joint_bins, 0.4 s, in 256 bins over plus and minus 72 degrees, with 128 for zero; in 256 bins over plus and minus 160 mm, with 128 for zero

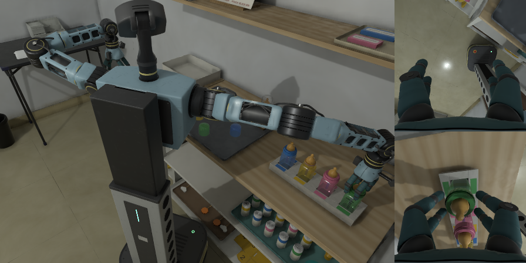R joints 58 113 -94 54 121 -72 152, 106 -773 128, 0 1 -100, -80 60 0, 54, tips 19 -36 131, 19 35 131, -19 35 131, -19 -35 131. L joints 21 106 -2 128 -66 96 -54, 329 341 290, 0 0 -100, 0 -100 0, 112, tips 19 66 131, 19 -66 131, -19 -66 131, -19 66 131. Torso joints 721. Base. Camera -681 -446 893, 73 27 -62, 34 -94 0

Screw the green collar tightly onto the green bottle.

136 128 127 128 122 126 53 125 128 128 128 128 128 128 128 128 128 128 128 128 128 128 128 128 128 128 128 255 128 128 128 128 128 128 128 128 128 128 128 128 128 128 128 128
